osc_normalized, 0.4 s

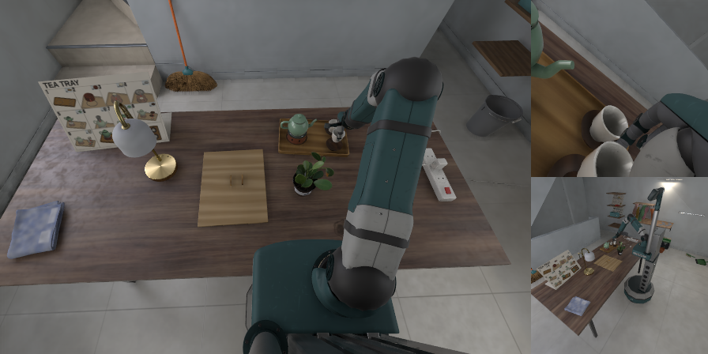R 661 -141 97, -1 -5 -100, 98 -18 0, 30, tips 14 16 125, 16 77 126, 6 45 63. Base. Head 0 60. Camera 7 173 848, 50 0 -87, 0 -100 0

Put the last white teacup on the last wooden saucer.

[-0.008, 0.000, -0.133, 0.000, 0.000, 0.000, 0.68, 0.000, 0.000, 0.000, 0.000, 0.000, 0.000, 0.000, 0.000, 0.000, 0.000, 0.000, 0.000, 0.000, 0.000]
